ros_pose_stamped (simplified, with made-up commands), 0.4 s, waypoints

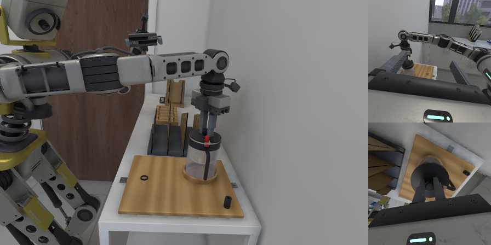R 609 -155 151, 4 3 -100, 61 -79 0, 20. L 384 112 379, 17 -98 -7, -98 -15 -16, 110. Base. Camera 475 -791 411, 9 93 -35, 99 -6 10
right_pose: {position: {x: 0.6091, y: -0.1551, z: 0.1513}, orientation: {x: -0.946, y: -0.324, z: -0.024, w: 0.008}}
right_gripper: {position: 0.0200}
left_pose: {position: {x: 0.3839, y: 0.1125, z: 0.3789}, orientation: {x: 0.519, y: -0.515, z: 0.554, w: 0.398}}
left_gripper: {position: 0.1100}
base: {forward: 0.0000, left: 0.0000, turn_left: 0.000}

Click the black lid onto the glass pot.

right_pose: {position: {x: 0.6089, y: -0.1551, z: 0.1341}, orientation: {x: -0.946, y: -0.324, z: -0.023, w: 0.008}}
right_gripper: {position: 0.0112}
left_pose: {position: {x: 0.3841, y: 0.1124, z: 0.3788}, orientation: {x: 0.519, y: -0.515, z: 0.554, w: 0.398}}
base: {forward: -0.0002, left: 0.0000, turn_left: 0.000}
